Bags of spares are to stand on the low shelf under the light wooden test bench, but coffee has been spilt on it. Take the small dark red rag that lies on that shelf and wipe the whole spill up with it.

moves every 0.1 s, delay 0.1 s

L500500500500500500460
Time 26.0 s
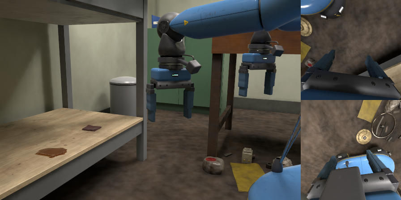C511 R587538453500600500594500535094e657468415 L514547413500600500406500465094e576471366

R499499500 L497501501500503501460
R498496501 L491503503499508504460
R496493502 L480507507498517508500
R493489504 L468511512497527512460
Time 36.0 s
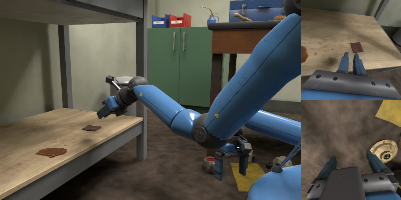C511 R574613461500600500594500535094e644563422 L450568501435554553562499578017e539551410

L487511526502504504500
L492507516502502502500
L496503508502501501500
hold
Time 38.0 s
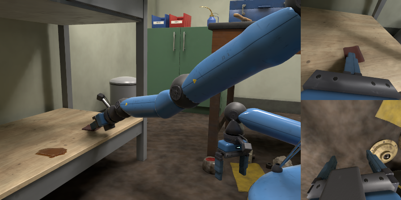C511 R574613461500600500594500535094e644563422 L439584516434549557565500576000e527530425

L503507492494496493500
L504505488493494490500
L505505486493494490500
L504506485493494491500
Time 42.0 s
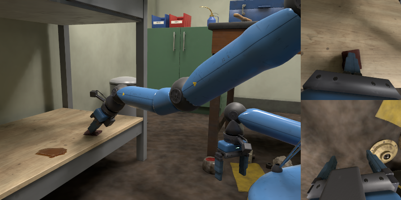C511 R574613461500600500594500535094e644563422 L440585504440572535551500586000e527532424

hold
hold
hold
hold
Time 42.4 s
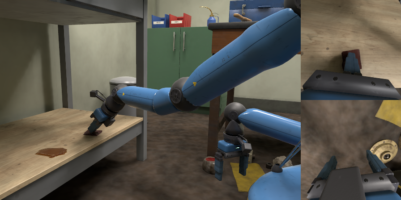C511 R574613461500600500594500535094e644563422 L440585504440572535551500586000e527532424

hold
hold
hold
hold
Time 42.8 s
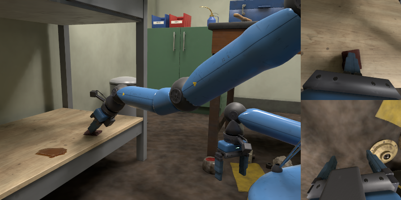C511 R574613461500600500594500535094e644563422 L440585504440572535551500586000e527532424

hold
hold
hold
hold
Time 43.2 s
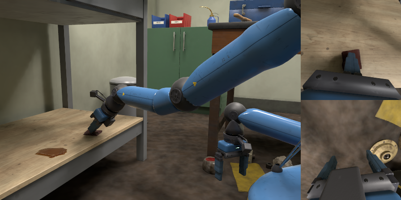C511 R574613461500600500594500535094e644563422 L440585504440572535551500586000e527532424

hold
hold
hold
hold
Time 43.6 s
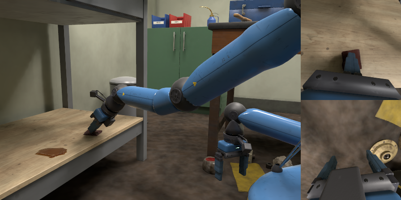C511 R574613461500600500594500535094e644563422 L440585504440572535551500586000e527532424

hold
hold
hold
hold
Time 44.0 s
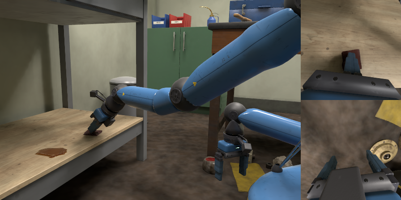C511 R574613461500600500594500535094e644563422 L440585504440572535551500586000e527532424

hold
hold
hold
hold
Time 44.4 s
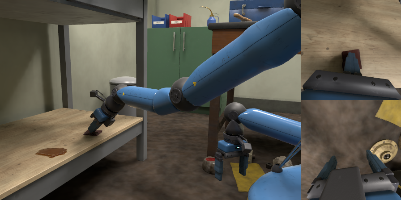C511 R574613461500600500594500535094e644563422 L440585504440572535551500586000e527532424

hold
hold
hold
hold
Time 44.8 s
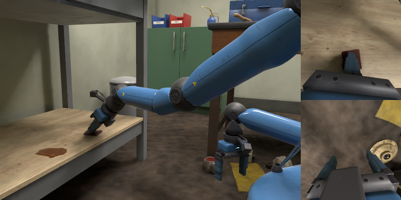C511 R574613461500600500594500535094e644563422 L440585504440572535551500586000e527532424

hold
hold
hold
hold
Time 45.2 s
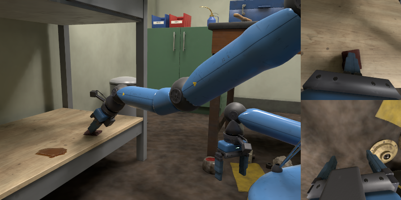C511 R574613461500600500594500535094e644563422 L440585504440572535551500586000e527532424

hold
hold
hold
hold
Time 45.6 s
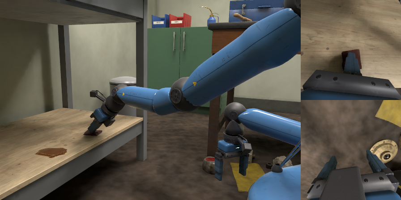C511 R574613461500600500594500535094e644563422 L440585504440572535551500586000e527532424

hold
hold
L498503493499499498500
L494504484499498496500
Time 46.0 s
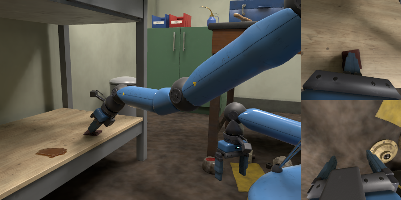C511 R574613461500600500594500535094e644563422 L440585504440573535550500586000e527532423

L487504471498496496500
L482504460498494496500
L481503456498493497500
L481503456499493498500
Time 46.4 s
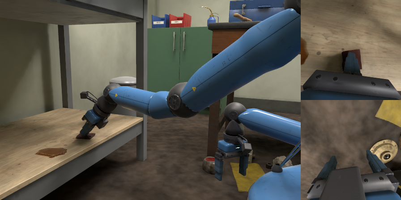C511 R574613461500600500594500535094e644563422 L433585489441576528543500590000e524537417

L482503457499493499500
L483503460499493500500
L486503466500494500500
L489503473500496499500
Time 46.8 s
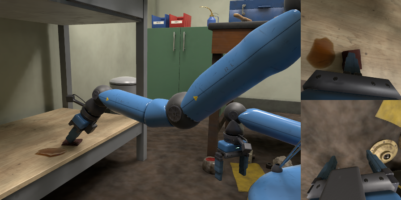C511 R574613461500600500594500535094e644563422 L425585472439576523535499594000e523541409

L492503478499497499500
L494503482499497500500
L496503484499497500500
L497503485500497499500
